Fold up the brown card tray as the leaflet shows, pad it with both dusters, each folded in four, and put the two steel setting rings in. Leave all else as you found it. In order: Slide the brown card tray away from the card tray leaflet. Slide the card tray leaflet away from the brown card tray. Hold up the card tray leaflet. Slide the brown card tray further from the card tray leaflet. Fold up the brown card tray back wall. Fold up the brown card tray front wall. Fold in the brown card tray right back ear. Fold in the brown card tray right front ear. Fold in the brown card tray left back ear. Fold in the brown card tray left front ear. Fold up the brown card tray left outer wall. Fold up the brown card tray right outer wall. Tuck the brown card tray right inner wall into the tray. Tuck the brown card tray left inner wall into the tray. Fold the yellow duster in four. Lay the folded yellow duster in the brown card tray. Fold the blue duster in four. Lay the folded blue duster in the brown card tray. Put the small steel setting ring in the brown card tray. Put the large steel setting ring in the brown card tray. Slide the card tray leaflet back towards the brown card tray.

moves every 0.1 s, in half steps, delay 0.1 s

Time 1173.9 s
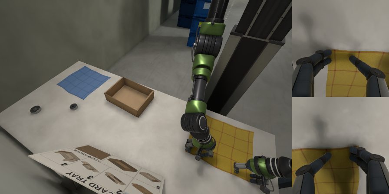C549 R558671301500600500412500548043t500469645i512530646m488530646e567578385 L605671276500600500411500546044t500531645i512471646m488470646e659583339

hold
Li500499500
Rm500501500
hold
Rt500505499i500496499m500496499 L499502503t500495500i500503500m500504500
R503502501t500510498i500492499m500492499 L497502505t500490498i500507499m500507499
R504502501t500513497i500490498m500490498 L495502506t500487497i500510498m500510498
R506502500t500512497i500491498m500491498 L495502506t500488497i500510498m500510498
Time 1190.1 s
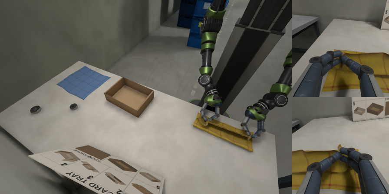C549 R582664343459537417410500544000t500493643i512507645m488506645e598585459 L630664319459537417411501545000t500507644i512495645m488493646e703582407

R496510508484500509500 L507510502485502511500
R495506506 L505506503
Rt500509496
R496500501498502501500
hold
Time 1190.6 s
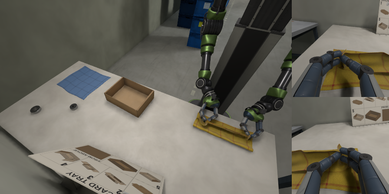C549 R582666343458528414410499544000t500493643i512507645m488505645e598586456 L630666320455528415411500547000t500507644i512495645m488493646e700583404

hold
hold
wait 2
R501504508 L506502505
R504506513498500501500 L509506510498498501500
R505508517 L511508513
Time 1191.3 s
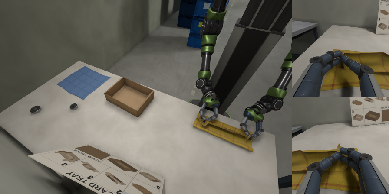C549 R582666344457527414410499544000t500493643i512507645m488505645e598586456 L631666320455527415411500547000t500507644i512495645m488493646e700583404

R505508517496502501500 L511508513496498501500
R505506515 L510506512
R504506513496502501500 L509504510497500503500
R504504511 L507504508
R503504510 L507502508
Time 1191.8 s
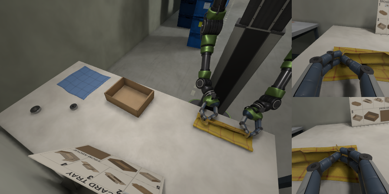C549 R583667347457524413410499544000t500493644i512507645m488505645e598586456 L632668324455525414411500546000t500507644i512495645m488493646e701583404

R502502508498500501500t500505498i500497499m500498499 L506502506t500494498i500502499m500504498
R502502508t500498500i500503500m500504500 L506500506t500502500i500496500m500498500
R501500508t500490502i500509501m500511502 L508500504t500510502i500489502m500491501
R501500508t500492502i500507501m500509502 L508498504t500507501i500492501m500493501
R503498510t500489501i500510501m500511501 L508498504t500511501i500489501m500489501
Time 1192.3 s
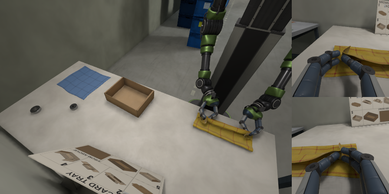C549 R584668349457524413410499544007t500487645i512512646m488511646e598586456 L634668325455525414411500546007t500513645i512489646m488489646e701583405

R503498510t500495500i500505500m500505500 L506498506498500501500t500504500i500495500m500495500
R504498511t500493500i500507500m500507500 L509498508t500507500i500492500m500492500
R504498513t500496500 L509498510t500504500i500496500m500496500
R505496517t500495500i500505500m500505500 L512496511t500505500i500495500m500495500
R508494518t500496500i500504500m500505500 L513494515t500504500i500496500m500496500
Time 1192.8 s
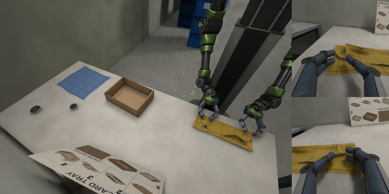C549 R584668351457524413410500544027t500477645i512521646m488521646e598585458 L635668326455524414411500546026t500522645i512479646m488479647e701583406

R509492520i500504500 L514492517t500504500i500496500m500496500
R512490524t500497500i500504500m500504500 L515488520t500504500i500496500m500496500
R513486527 L517486522i500497500m500497500
R516482531t500497500i500503500m500503500 L520484525t500503500i500496500m500496500
R518480532 L521482527
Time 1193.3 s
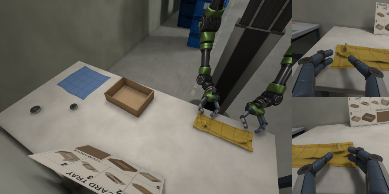C549 R587665356457524413410500544038t500472645i512527646m488527646e597584466 L639665331455524414411500546038t500528645i512473647m488473647e704580412

R518482532t500498500i500502500m500502500 L519480527
R514486523 L514486519t500501500
R506492513 L507492510
hold
hold
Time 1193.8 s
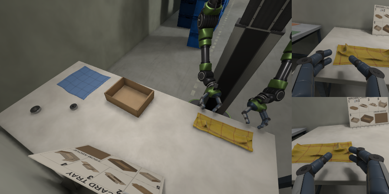C549 R589662361457524413410500544041t500470645i512529646m488529647e596583472 L642662335455524414411500546042t500530645i512471647m488471647e705578418

hold
hold
R500500500 L500500500
hold
R501500497 L499502498
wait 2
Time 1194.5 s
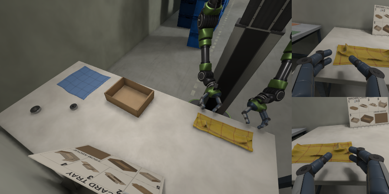C549 R589663361457523413410500544042t500470645i512529646m488529647e596583472 L641663334455524414411500546042t500530645i512471647m488471647e705579417

R500500500
hold
R500498500501500497500 L500498500502500499500
R499492492512500492500 L494490494513500494500
R497484484523500486500 L487482485523498486500m500501500
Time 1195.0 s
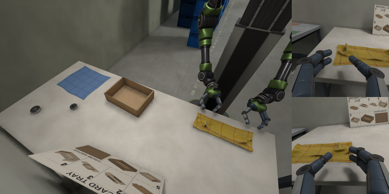C549 R590662361457524413410500544042t500470645i512529646m488529647e596583472 L641663334455525414411500546042t500530645i512471647m488471647e705579417

R493478479531502484500t500504499i500497499m500497499 L483478480530498482500t500499500i500501500
R491478480533502483500t500500501i500500501m500499500 L483478478529496480500
R491478480529504485500t500503500i500498500m500498500 L485480480527496481500
R492482482527504485500t500499500i500501500m500501500 L483480480526498483500
R492484482527502485500t500500499i500499500m500500501 L486482481526498483500
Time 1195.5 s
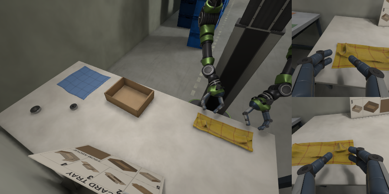C549 R589658356461549422411501545038t500472645i512527646m488527646e598581477 L638659330462549422411502545040t500529645i512472647m488472647e712576420

R491484480531502484500t500499500 L483484480528498483500i500501500m500501500
R491486478534502483500m500499500 L483486478532496482500
R491490478536504482500 L482488476533496479500
R489494478536504482500 L482492476535496478500
R487498479536504482500 L482494476533498479500
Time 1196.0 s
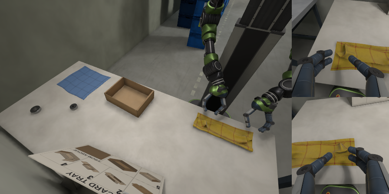C549 R587656351467570437412500547039t500471645i512527647m488527647e600582473 L634656325471571435410504544040t500529645i512473647m488473647e710578416

R486498477536502480500 L482498476533498477500
R488500476536502480500t500501500 L482500476533500477500t500496499i500503499m500503499
R488500476536502480500 L480500475533500477500t500499500i500501500m500501500
R490502474534502481500 L480500475533500477500
R490502474534502481500 L480502475533500477500
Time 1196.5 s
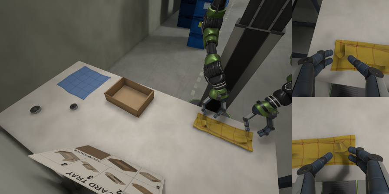C549 R585657346477588459412500548038t500472645i512527647m488527646e599585459 L630657320485588455411508545037t500527645i512474646m488474646e702583405

R490504474533502479500 L478502476533500479500
R488504476534502481500 L478502478533500479500
R489506478534502481500 L480504477533500479500
R491506478534502481500i500499500 L483504478533500477500
R491508480534502481500 L484506482533500477500
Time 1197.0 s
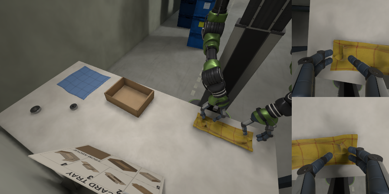C549 R583658341490598483413500550038t500472645i512527647m488527646e595586441 L626658315500598478413511548037t500528645i512473646m488474647e690586388

R492508482534502481500 L484506484533502479500
R493508485534502481500 L488508487533502479500
R494510489532502482500 L490508488531502480500
R496512493523500486500 L494512494522500485500
R497516497512500492500 L496516495
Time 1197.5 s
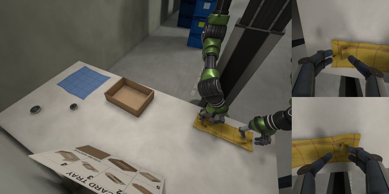C549 R581661338504600507414500551037t500472645i512526647m488527646e589583423 L623660312515599501415512551037t500528645i512473646m488474647e679585372

R497522499 L499522498
R500528500 L500528500
R501534502 L500534500
R500536500 L500536500
R498528501 L500526500
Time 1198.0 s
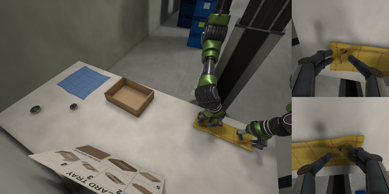C549 R581666338505599509414500550037t500472645i512526647m488527646e588581420 L623666312516599503415512551037t500528645i512473646m488474647e677584370

hold
hold
L501500502
hold
hold
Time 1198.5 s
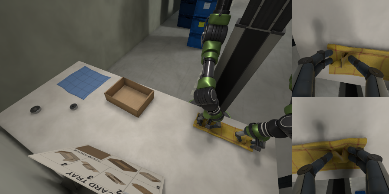C549 R581669338505599509414500551037t500472645i512526647m488527646e587581418 L623669312516599503415512551037t500528645i512473646m488474647e676584369

Rt500503500i500497500m500497500 L499498503t500497500i500503500m500503500
Rt500502500i500498500m500498500 L497498503t500498500i500502500m500502500
Rt500506499i500495499m500495499 Lt500493498i500505499m500505499
Rt500505500i500495500m500495500 L497498505t500495500i500505500m500505500
L497498505
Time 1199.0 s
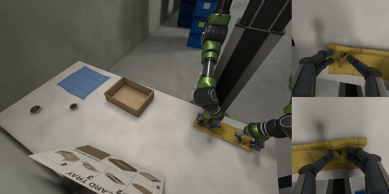C549 R581669338505599509414500551028t500477645i512522646m488522646e587581418 L623669312516599503415512551027t500522644i512478646m488478646e676584369

Rt500504501i500496501m500496501 Lt500498501i500504500m500504500
Rt500504500i500495500m500496500 Lt500496500i500504500m500505500
Rt500505500i500495500m500495500 Lt500496500i500504500
Rt500504499i500497499m500497499 Lt500498500i500501500m500501500
Rt500508497i500494498m500494498 Lt500495499i500503499m500503499
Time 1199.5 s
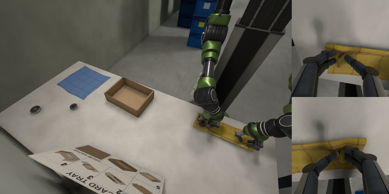C549 R581669338505599509414500551016t500483645i512516647m488516646e587581418 L622669312516599503415512551018t500518645i512483646m488483646e676584369

Rt500512495i500490496m500490496 Lt500498500i500502500m500502500
Rm500491497 Lt500497499m500503499
Rt500506498 Lt500500501m500500501
Ri500497500m500497500 Lt500498500i500501500m500501500
Rt500504499i500496500m500497500 Lt500499501i500502501m500502501
Ri500496499m500496499 Lt500496500i500504500m500504500
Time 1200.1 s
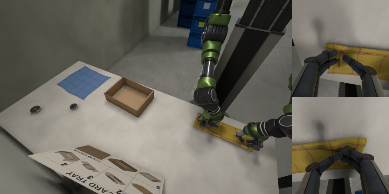C549 R581669338505599509414500551000t500493642i512508644m488508644e587581418 L622669312516599503415512551012t500514645i512485646m488486646e676584369

Rt500505499i500495499 Lt500496500i500505500m500505500
Ri500495498m500496499 Lt500495500i500505500m500505500
Rt500505498 Lt500495500i500505500m500505500
Rt500506498i500494498m500495499 Lt500495500i500505500m500505500
Lt500495500i500505500m500505500
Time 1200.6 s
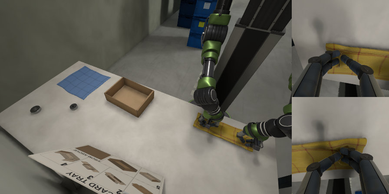C549 R581669338505599509414500551000t500494642i512507645m488508645e587581418 L622669312516599503415512551000t500509646i512492647m488492647e676584369

Rm500495498 Lt500495500i500505500m500506500
Rt500507497i500493498m500494498 Lt500494500i500506500m500506500
Lt500495498i500503498m500504498
Lt500489495i500509496m500509496
Ri500493497 Lt500484492i500513494m500513494
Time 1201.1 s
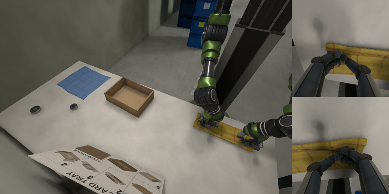C549 R581669338505599509414500551000t500494643i512507645m488507645e587581418 L622669312516599503415512551000t500507647i512494647m488494648e676584369

Lt500483492i500514494m500514494
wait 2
R501498502498500501500 L501498502498500501500
R501494504488500508500 L503494503488500508500
R502488506477500514500 L506488506478500515500
R506482511470498518500 L509484510471500520500
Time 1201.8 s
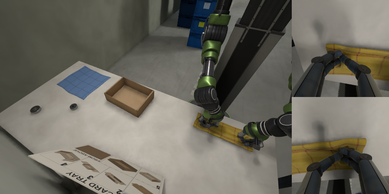C549 R581669338502600503414500551000t500493643i512507645m488507645e589582423 L622668312512599497415512551000t500506647i512495647m488495648e679585373

R506480511466498519500 L510482512469500520500
R504482513467498521500t500508497 L510484512467500521500
R504484511467500521500 L509486510467500521500
R503486510467500521500m500494498 L511488507467498523500
R503488510466498519500 L511488509467498523500
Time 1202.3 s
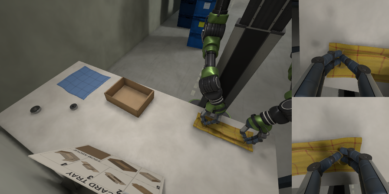C549 R581665339487597478413500550000t500493643i512507645m488507645e595586440 L624665314496596473413510548000t500506647i512495647m488495648e690586388

R504490511464498520500 L512490511467498523500
R504492513464498520500i500492497m500494497 L512492511465500522500
R504494513464500520500t500509496 L512496511465500522500
R502496514465500522500 L512496511465502522500
R504498513465498522500 L512498513465502524500
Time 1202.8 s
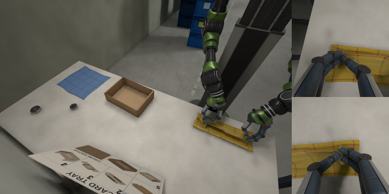C549 R582663341475585454413500549000t500493644i512506645m488506645e598586454 L626663315481585450411507545000t500506647i512496647m488495648e699584400

R505498515464498520500 L514498512465502524500
R505498515464498520500 L515500514465502524500
R505500517464498520500 L515500514465502522500
R505500517464498520500 L515502514465502522500
R505502517464500520500 L517502514465502522500
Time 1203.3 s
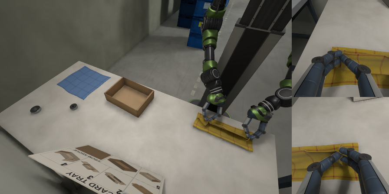C549 R583662343465565433412501547000t500493644i512506645m488506645e599584464 L628662318467565432411504546000t500506647i512496647m488495648e704581408

R505502517464500520500 L517504515467502521500
R506504519465500522500 L517502515465502522500
R504504520465500522500 L517504515465502522500
R504504520464500520500 L517504515465502522500
R504504518464500520500 L517502514465502524500
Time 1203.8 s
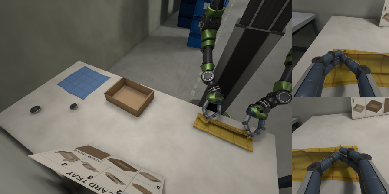C549 R585662346459542419411500546000t500493644i512506645m488506645e599584466 L630662321458543420412502547000t500506647i512496647m488496648e705581411

R501502516466500519500 L517502514467500523500
R498502513475502514500 L515500508476500516500
hold
hold
hold
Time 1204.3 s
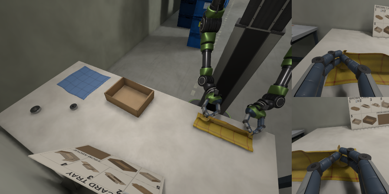C549 R585662348455522413411500546000t500492644i512506645m488505645e597585462 L633662323453522415412500548000t500507647i512496647m488496648e702582408

L501500497
Rm500495498
R496500501 L501500496
R493500498 L500500494
R491500497498502501500 L500500494498498501500
R490500495 L499498492
R489500493496500501500 L499498492497498503500
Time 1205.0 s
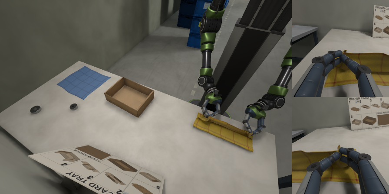C549 R584661348455521413411500546000t500492644i512505645m488505645e598585461 L632662323453522414412500548000t500507647i512496647m488496648e701582408

R489500491 L499498490t500483491
R489500491496500501500 L499500490497498503500
R487500492 L499500490
R487500492498502501500 L499498490
R487498492498502501500 L499498490496498501500
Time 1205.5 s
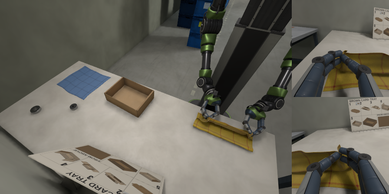C549 R583661345456519412411500545000t500491644i512505646m488505645e598585458 L632661321453519414412500548000t500507647i512497647m488496648e700583406

R487498492496502501500 L499498490
R487498492 L499498492497500503500
R487500492496502501500 L499498492
R487500493 L501500491499498503500
R490500495 L499500492498498501500
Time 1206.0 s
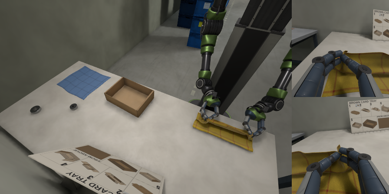C549 R581661343455516412411500545000t500491644i512505646m488504645e598586454 L631661320452517414413500548000t500508647i512497647m488496648e699583404

R490498495498502501500 L500500494498498501500
hold
hold
hold
hold
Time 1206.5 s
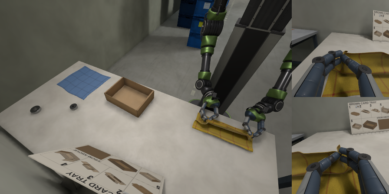C549 R580661342455515412411499545000t500491644i512505646m488504645e598586453 L630661319452516413412500548000t500508647i512497647m488497648e699583403

R497502503498502501500 L504500499499498503500
R498502507496502501500 L506500500495498504500
R501504508492502502500 L507502502493498504500
R501502508490502503500 L508502504491498505500
R503504510490502503500 L508502506491498505500
R503502510489502504500 L508502506489498506500
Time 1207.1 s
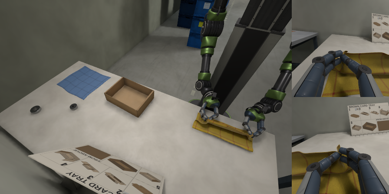C549 R581661343455510411411500546000t500491644i512505645m488504645e597586451 L631661320452510413412500548000t500508647i512497647m488497648e697584401

R504504511489500506500 L506502506489498506500
R504502511489502506500 L507502508490500507500
R504504511489502506500 L507504508490500507500
R503502510487502506500 L509504508490498507500
R503504510487500506500 L508502506487498506500
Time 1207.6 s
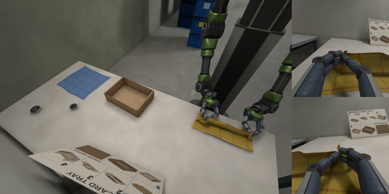C549 R583662345454500411411499546000t500491644i512505645m488504645e596586444 L632662322452501412412500548000t500508647i512497647m488497648e695585396

R505502509487500506500 L506502506487498506500
R505502509489502504500 L506502505490498507500
R503500510490502503500 L506502506492498507500
R501500508492502502500 L506500505491500505500
R500498506e494486428 L506500505493500504500
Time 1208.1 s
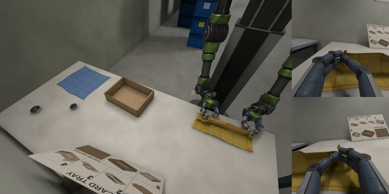C549 R584662347455492411411500545000t500491644i512505645m488504645e595584431 L633662323452492413412500548000t500508647i512497647m488497648e691586389

Re496488447
R499496503498502501500
hold
hold
hold
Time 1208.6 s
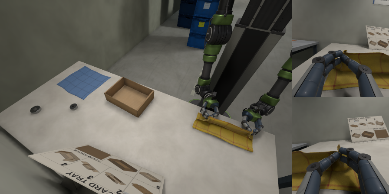C549 R584662347455491411411499546000t500491644i512505645m488504645e595583424 L633662324452490413412500548000t500507647i512497647m488497648e689586387

R499500504499498498500e501508537 L505498503
R502498506501498497500e505516574 L506498506
R504496511501496497500e505516582 L507498510502498499500
R504494513502496499500e504508566 L507498510t500482492i500511495
R505496515503494497500t500507497i500497498m500499499 L509498510504498499500t500488494i500506497m500506496
